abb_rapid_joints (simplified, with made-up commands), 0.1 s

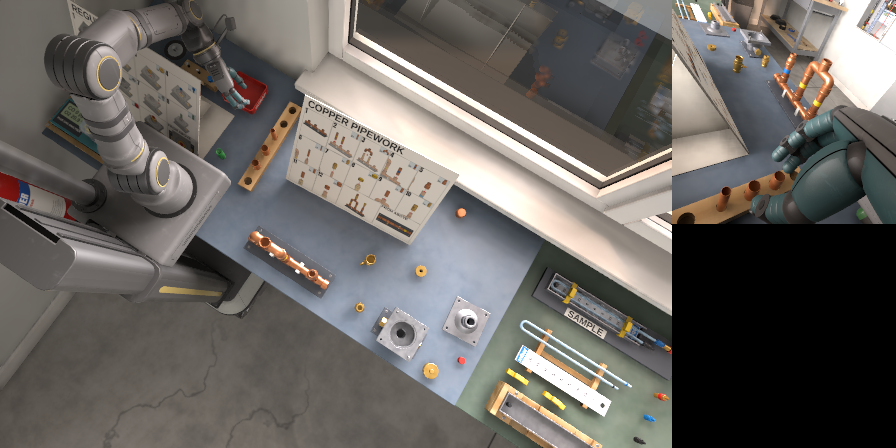R joints -26 13 -11 119 149 -79 -2, 366 -38 223, 25 -31 -92, -77 -64 1, 32, tips 13 17 105, 18 62 105, 3 62 106. Torso joints 574. Base. Camera 38 -504 1176, 17 9 -98, 53 -85 2
MoveAbsJ [-26.1,13.3,-10.5,118.9,148.7,-79.2,-2.1], v10, fine, tool0;
g_MoveTo 32.1;
Set_thumb [12.5,16.9,104.7];
Set_index [17.9,61.8,105.0];
Set_middle [3.1,61.5,105.6];
Set_torso [574.0];
Set_base [0.0,0.0,0.0];

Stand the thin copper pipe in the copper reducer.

MoveAbsJ [-22.5,21.9,-13.0,117.3,147.1,-71.9,1.6], v400, fine, tool0;
g_MoveTo 32.4;
Set_thumb [12.7,16.6,103.9];
Set_index [17.9,61.9,105.0];
Set_base [0.2,0.1,0.0];
